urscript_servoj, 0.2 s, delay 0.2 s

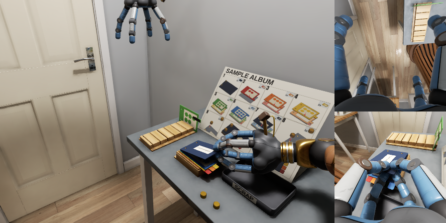R joints 26 49 -94 59 135 -70 34, 589 117 79, -42 86 -28, 64 7 -77, 9, tips 0 -15 177, 14 -1 177, -2 14 178, -15 1 178. L joints 82 87 -81 101 89 -99 149, 589 582 392, -1 0 -100, 64 -77 0, 195, tips 0 110 179, 110 0 179, 0 -110 179, -110 0 179. Torso joints 452. Base. Camera 122 -224 496, 53 72 -45, 80 -60 0
servoj([0.4528, 0.8623, -1.6342, 1.0337, 2.3585, -1.2188, 0.6014]) # right
rq_move(243) # right
set_thumb([0.000, -0.015, 0.177]) # right
set_index([0.014, -0.001, 0.177]) # right
set_middle([-0.002, 0.014, 0.178]) # right
set_ring([-0.015, 0.001, 0.178]) # right
servoj([1.4231, 1.5203, -1.4190, 1.7696, 1.5506, -1.7308, 2.6092]) # left
rq_move(0) # left
set_thumb([0.000, 0.110, 0.179]) # left
set_index([0.110, 0.000, 0.179]) # left
set_middle([0.000, -0.110, 0.179]) # left
set_ring([-0.110, 0.000, 0.179]) # left
set_torso([0.452])
set_base([0.000, 0.000, 0.0000])

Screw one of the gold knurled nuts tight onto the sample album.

rq_move(218) # right
set_thumb([0.000, -0.024, 0.178]) # right
set_index([0.025, 0.000, 0.178]) # right
set_middle([0.000, 0.024, 0.179]) # right
set_ring([-0.025, 0.000, 0.178]) # right
set_base([0.000, 0.000, -0.0001])
